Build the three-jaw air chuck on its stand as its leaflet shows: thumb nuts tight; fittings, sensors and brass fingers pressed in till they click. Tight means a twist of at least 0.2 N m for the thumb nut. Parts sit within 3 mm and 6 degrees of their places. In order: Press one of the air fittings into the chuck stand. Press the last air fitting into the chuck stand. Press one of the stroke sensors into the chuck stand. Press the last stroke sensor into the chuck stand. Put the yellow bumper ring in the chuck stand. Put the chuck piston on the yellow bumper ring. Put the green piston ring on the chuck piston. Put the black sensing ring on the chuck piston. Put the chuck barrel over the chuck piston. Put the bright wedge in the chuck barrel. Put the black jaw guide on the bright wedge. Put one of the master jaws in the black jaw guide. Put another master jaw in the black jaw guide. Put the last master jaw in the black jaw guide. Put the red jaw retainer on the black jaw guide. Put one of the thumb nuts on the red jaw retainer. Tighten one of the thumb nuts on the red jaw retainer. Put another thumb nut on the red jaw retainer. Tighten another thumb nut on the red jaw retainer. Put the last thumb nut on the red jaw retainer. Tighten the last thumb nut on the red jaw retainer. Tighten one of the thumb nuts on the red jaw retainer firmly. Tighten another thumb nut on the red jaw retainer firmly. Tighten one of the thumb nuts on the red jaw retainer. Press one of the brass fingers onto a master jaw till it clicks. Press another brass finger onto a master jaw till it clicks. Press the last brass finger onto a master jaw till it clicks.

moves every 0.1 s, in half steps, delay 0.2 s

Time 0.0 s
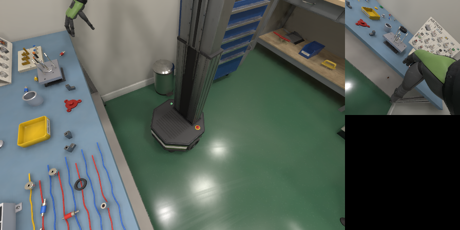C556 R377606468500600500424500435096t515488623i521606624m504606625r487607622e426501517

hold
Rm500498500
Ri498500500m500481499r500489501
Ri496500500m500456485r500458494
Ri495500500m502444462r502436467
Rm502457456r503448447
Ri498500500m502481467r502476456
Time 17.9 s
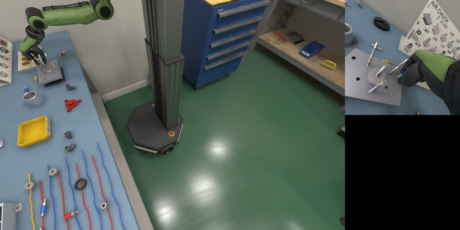C556 R329623420495600505405497468006t515534624i516563626m506545563r490543556e417575465

Rt501493501i500499500m500499507r500499506
Rm500500505
Rm500500505r500500503
hold
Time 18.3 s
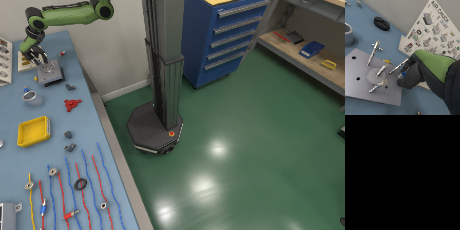C556 R329623420495600505405497468013t515527624i515566626m507543571r490540565e417575464

Rm500500502
Rt501498501
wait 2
R500482502t501499500
R501460506500504500500t501496500i500503500
R502450525502510500500t500499500
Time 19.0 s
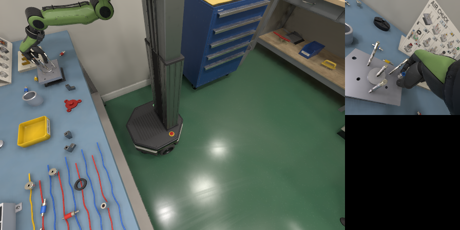C556 R329623420495600505405497468012t515527625i515565626m507543574r490540566e417575464

R509460548505514497500t499500500
R513480571507520495500
R517502590507522495500
R518514596509522495500
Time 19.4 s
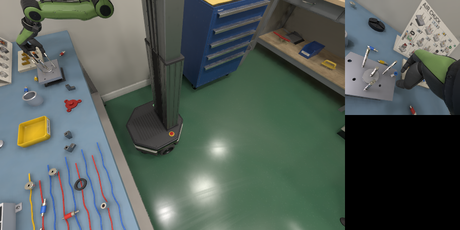C556 R330614427497600507403499476016t515525625i515568626m507543574r490540566e416573473

R520516596509522495500
R520514596509522497500
R519514598510522500500
R517510598510520500500
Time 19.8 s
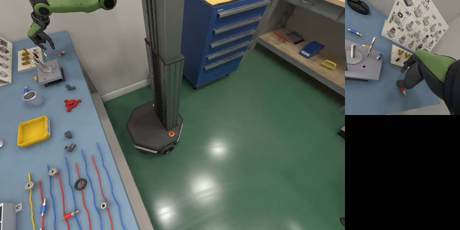C556 R334617445502599512401503490016t515525625i515568626m507543574r490540566e418570485

R517506598510520500500
R517500598510520502500
R517496598512520504500
R517490598512518504500
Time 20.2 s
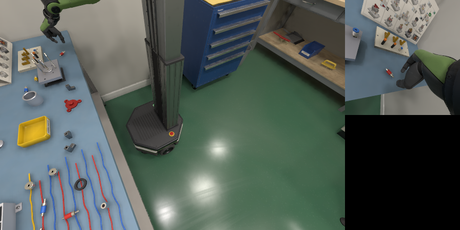C556 R339619468504598519400503508016t515525625i515568626m507543574r490540566e420559504

R515486597512518504500
R513478597511518506500
R510474595511518508500
R506468590513516510500
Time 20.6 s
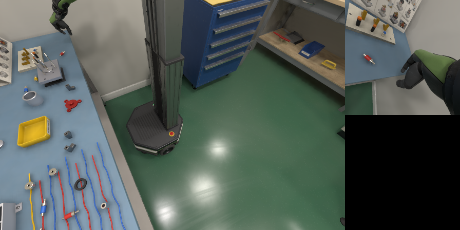C556 R342617487504597525402499520016t515525625i515568626m507543574r490540566e419549515

R503464583513514510500
R499460573510512512500
R497462560508510511500
R493464545506506511500
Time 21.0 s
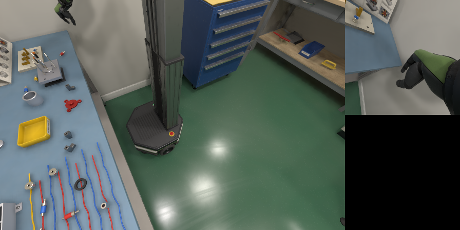C556 R343611506501594533405491531016t515525625i515568626m507543574r490540566e413530527

R491468531504504511500
R489474519503502509500
R491482509501500508500
R494490501499500506500
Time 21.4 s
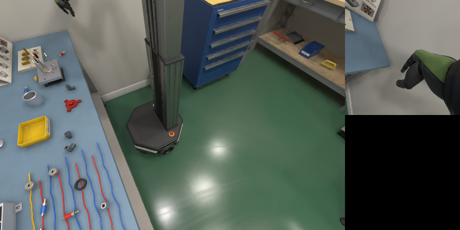C556 R341602517494593537408480535016t515525625i515568626m507543574r490540566e397506530

R495494495497500504500
hold
hold
hold
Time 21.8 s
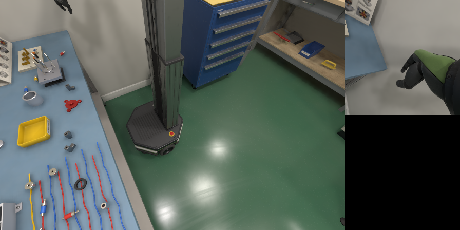C556 R339600517490593536409477534016t515525625i515568626m507543574r490540566e389500526

hold
hold
B500500507
B500500518
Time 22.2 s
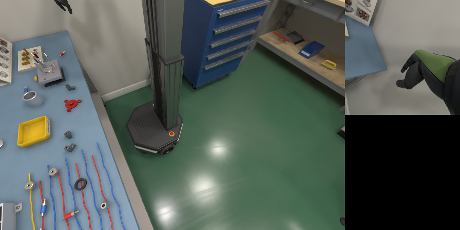C556 R339600517490593536409477535016t515525625i515568626m507543574r490540566e389500527

B500500532
B500500544
R499498496 B500500556
R499498496500498500500 B500500564
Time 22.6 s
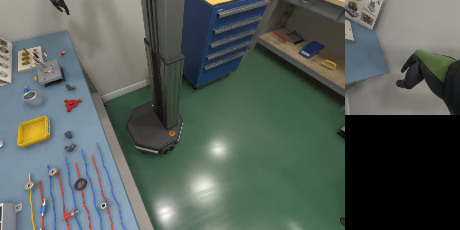C556 R333600509488593535407477529016t515525625i515568626m507543574r490540566e381500520

B500500571
B500500575
B500500578
B500500577
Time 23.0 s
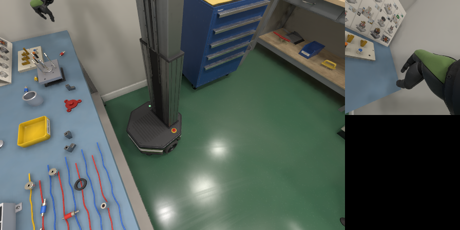C556 R321600485482593533403477512016t515525625i515568626m507543574r490540566e366499504

B500500576
B500500571
B500500563
B500500554
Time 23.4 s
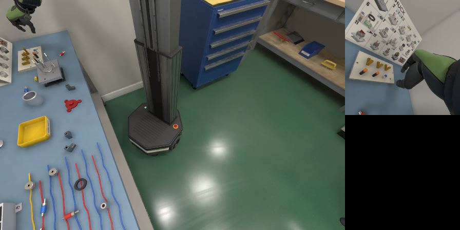C556 R311600451475593528403477490016t515525625i515568626m507543574r490540566e351499480

B500500543
R500500502500500500500 B500500532
R500500502 B500500518
hold
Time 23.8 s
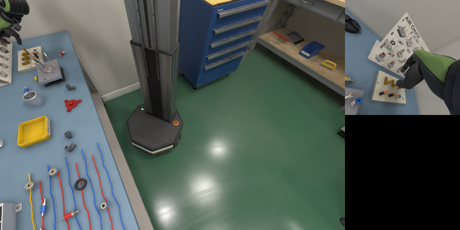C556 R309600422471593523406477473016t515525625i515568626m507543574r490540566e343499457

R500500502
hold
hold
hold
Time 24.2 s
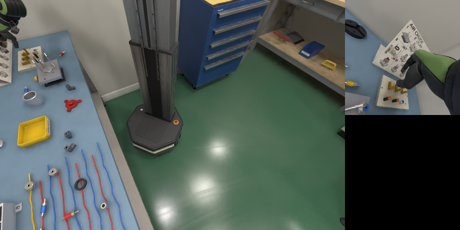C556 R309600420470593523407477471016t515525625i515568626m507543574r490540566e342499456

R490512515501500496500
R477526533501500492500
R468540552502502488500e514516528
R462546565502502486500e526532553
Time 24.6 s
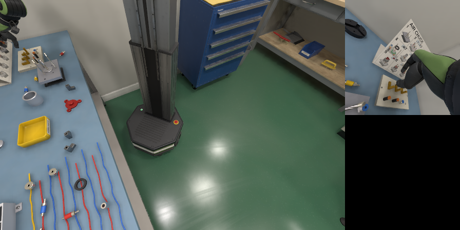C556 R308602422472593523407479471016t515525625i515568626m507543574r490540566e343499456

R464548577502502486500
R467546582502500486500
R476540577500500486500
R483534570500498488500
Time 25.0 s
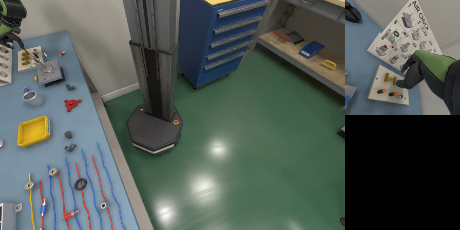C556 R300612437482595525405489472016t515525625i515568626m507543574r490540566e349506467

R488528563500498490500
R493522556499500492500
R497516546499500494500
R498512536501500496500
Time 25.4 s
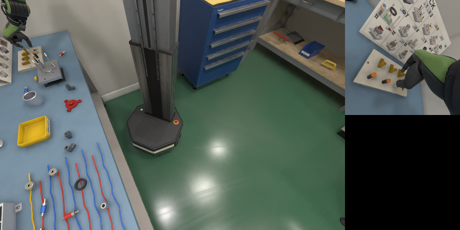C556 R297619451490596525404497471016t515525625i515568626m507543574r490540566e353510472

R499506520
hold
R500500498
hold
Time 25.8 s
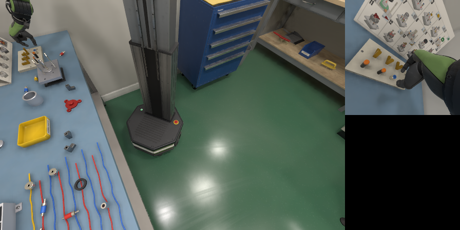C556 R297621458493597525404500471016t515525625i515568626m507543574r490540566e355511474

hold
hold
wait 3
R502498498
hold
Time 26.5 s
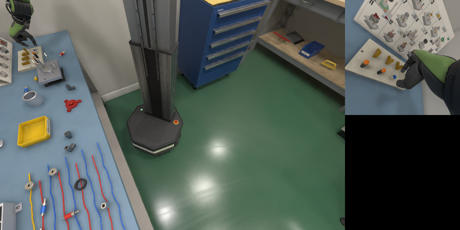C556 R297621457492597525404500471016t515525625i515568626m507543574r490540566e355511474

hold
R500500500
hold
R498506500500496500500
R498514500500494500500
R500524500500490500500
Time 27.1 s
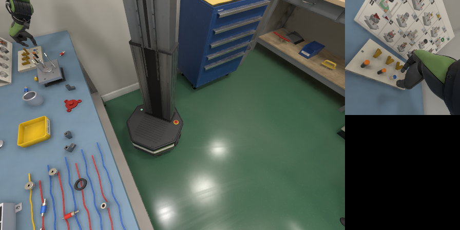C556 R297621457492597525404500471016t515525625i515568626m507543574r490540566e355511474

R498528498500488500500
R498530498500488500500
R500528498500488500500
R500524498500490500500
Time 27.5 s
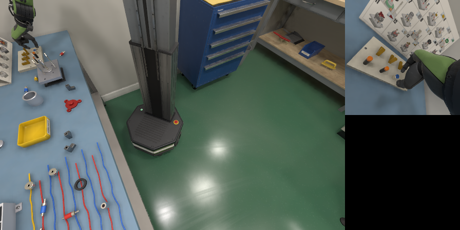C556 R296626457491597524407500464016t515525625i515568626m507543574r490540566e361521477

R500518498498492500500
R498510500
R500504500
hold
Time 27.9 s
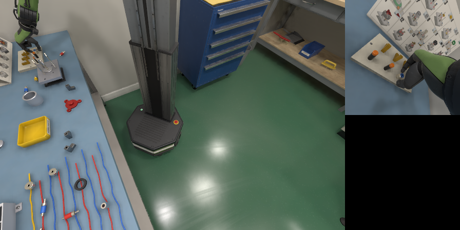C556 R296631457489597523409500458016t515525625i515568626m507543574r490540566e363526477

hold
hold
Rt500507500i500494500
hold
Ri500494500
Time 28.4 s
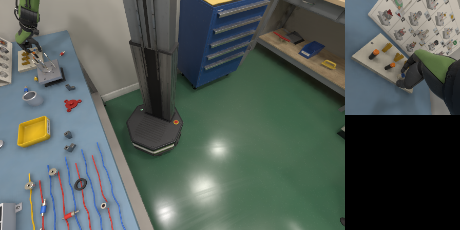C556 R296631457489597523409500458016t515525625i515568626m507543574r490540566e364527477

Rt500506500i500493500
Rt500505500i501494500
Rt500505500i501493500
Rt500504498i501494498
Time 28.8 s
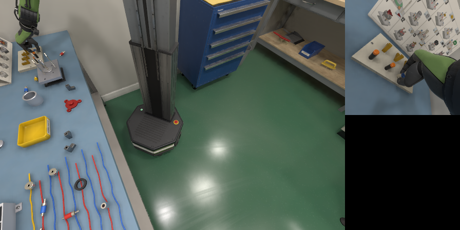C556 R296631457489597523409500458004t515533625i515560626m507543574r490540566e364527477

R500500500t501511496i502488496m500500498r500501498
Rt502517494i503483493m500500497r500500497
Rt502519493i503483493m500500497
Ri503482493m500500497r500500497
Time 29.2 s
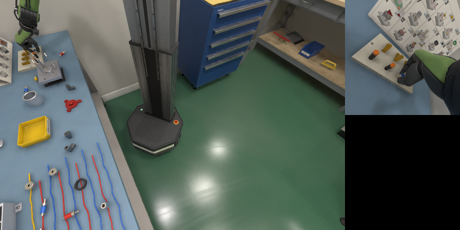C556 R296631457489597523409500458002t515534625i516558626m507543574r490540566e364527477

Rm500500497r500500497
Rm500500497
Rm500500497r500500497
hold
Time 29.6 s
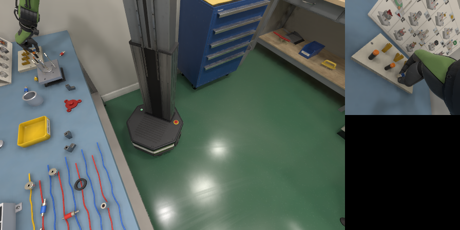C556 R296631457489597523409500458000t514535624i517558626m507544570r490540562e364527477

R500492500502502500500t504517494m500500497r500501497
R500480500502508500500
R497464493500512502500m500500497r500501498
R495450481502514502500
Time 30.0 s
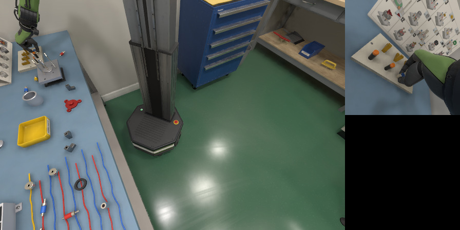C556 R296630457489597524409500459000t514536624i518558626m507544566r490541558e362524477

R493442456503512507500
R495442430502508512500t504518494m500501499r500501499
R499442413502502514500
R504442408502500516500
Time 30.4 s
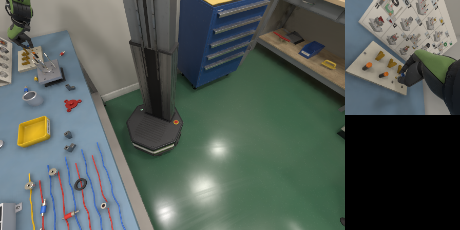C556 R294620451487596525406496467000t515536624i518558626m507544564r490541557e353511472

R512444409501498518500
R519444414501498518500
R527442417501496518500t505518494r500501500e468462445
R535442418500494516500e470462443
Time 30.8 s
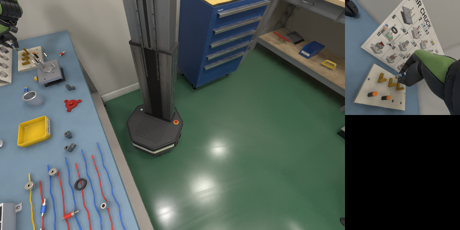C556 R295609433477594526406486467001t515536624i518558626m507545563r490542556e347504464

R550448425500492512500e482476461
R569456436501492508500e493490483
R582472454502488498500e503506507
R590494469506484487500e521534546
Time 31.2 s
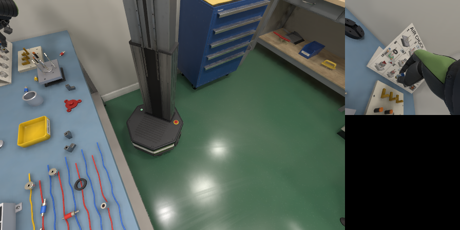C556 R302597416465590525410475464001t516535624i518558626m507545563r490543556e342497454

R591510472505480479500e536558568
R591514463501478478500
R586510453499474480500
R584506442497470483500
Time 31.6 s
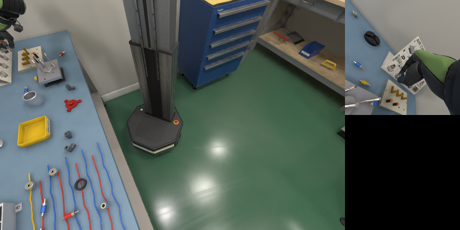C556 R321595408469592525413483454001t516535624i518558626m507545563r490543556e345504461

R572510440494468485500t505518494
R555522448494468487500
R536540461497470491500
R520556477499474494500
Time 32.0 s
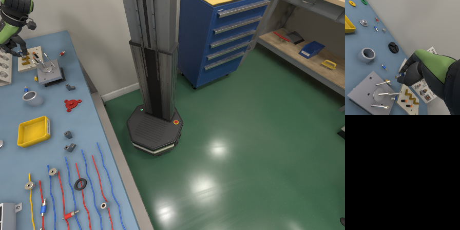C556 R338597397477596518423493437001t516535624i518558626m507545563r490543556e357522471

R510566489499478494500
R505564497501480496500
R504556499500484498500
R504544501500488498500
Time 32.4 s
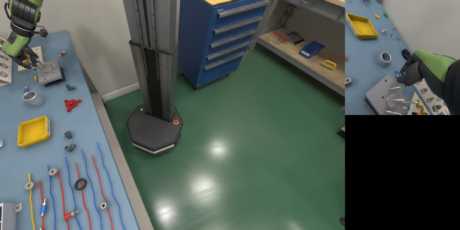C556 R344608391480597513436497423001t518535625i518558626m507545563r490543556e369537475

R504530501500492500500
hold
hold
hold
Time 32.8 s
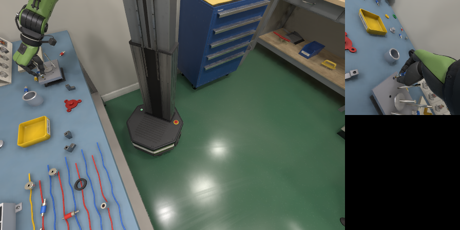C556 R345617391479597511444498417001t518535625i518558626m507545563r490543556e376544475

hold
hold
R500502502502502500500
R500504502506504501500
R500504500506502501500
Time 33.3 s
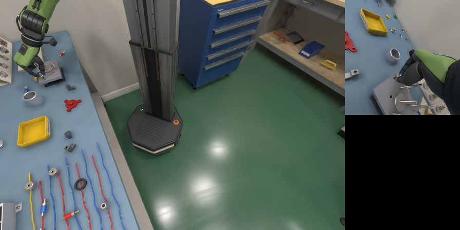C556 R345618391479597511444498417001t518535625i518558626m507545563r490543556e377545475

R500504498
R500506500
hold
R500502500500498500500
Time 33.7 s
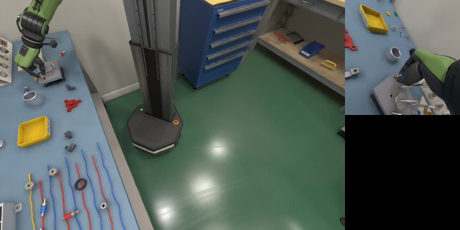C556 R345619391479597514443500418001t518535625i518558626m507545563r490543556e378547474

R500502500
R502504500
R502504500
R500504500
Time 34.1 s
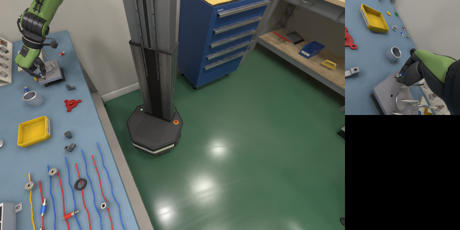C556 R345620391478597514444500417001t518535625i518558626m507545563r490543556e379547474

R500504500500498500500
R500506500
R500508500
R500506500500498500500
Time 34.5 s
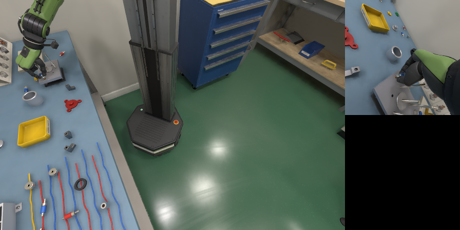C556 R345621391478597514444500417001t518535625i517558626m507545563r490543556e379548474

R502504500
R502504500
R500506498500498500500
R500506500
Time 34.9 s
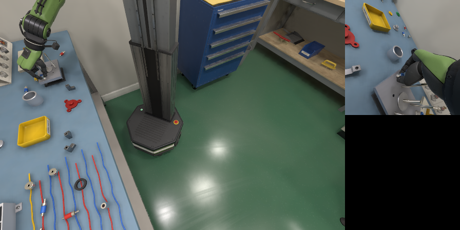C556 R345622391478597514445500416001t518536625i517558626m507545563r490543556e380548474

R500506500
hold
hold
R500500500
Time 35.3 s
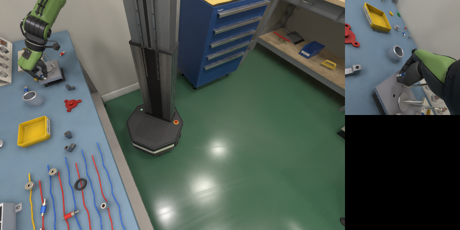C556 R345622391478597514446500416001t517536625i517558626m507545563r490543556e381549473

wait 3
R500500500
Rt502517493i502481492
hold
hold
Rt502517494i502482493
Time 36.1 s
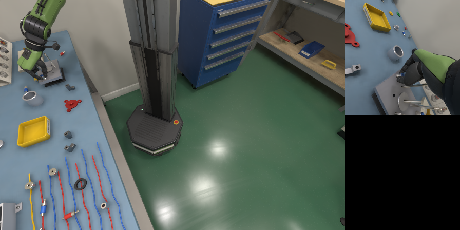C556 R345622391478597514446500416001t517535624i518558626m507545563r490543556e380549473

Rt501508498i500492497
R502504498t500501500i500501500
Rt500499500i500502500
Rt500498500i500503500
R500502500t501496500i500503500
Rt500494500i499506500m500499503r500499503
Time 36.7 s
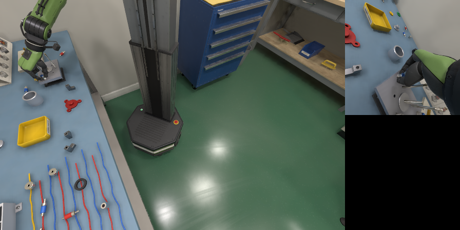C556 R345623391478597514446500416004t517533625i517560626m507545563r490543556e381549473

Rt499496500i499505500m500500506r500499505
Rt498498500i498503500m500500506r500499505
Rm500500506r500499505
Rm500500502r500499504
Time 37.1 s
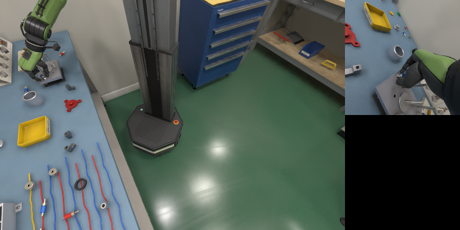C556 R345623391478597514446500416012t517528625i516565626m507544567r490542560e381549473

Rm500500502r500498504
Rm499500502
hold
Rm500500502r500500501
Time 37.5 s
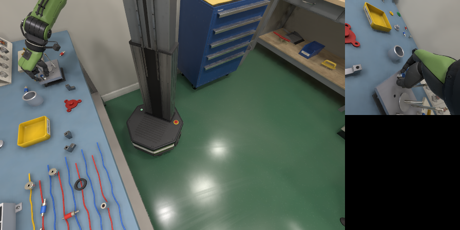C556 R345623391478597514446500416012t515528625i515566626m507544571r490540565e381549473

Rm500500502
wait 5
R500500502
hold
hold
R500496500
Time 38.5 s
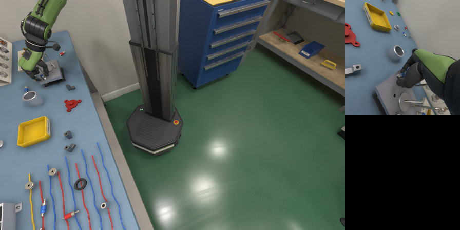C556 R345623391478597514446500416012t515528625i515566626m506544574r490540566e381549473

R500478500500506500500
R500458498500512500500t500498500i500501500
R499448496500520500500
R498450498502528500500
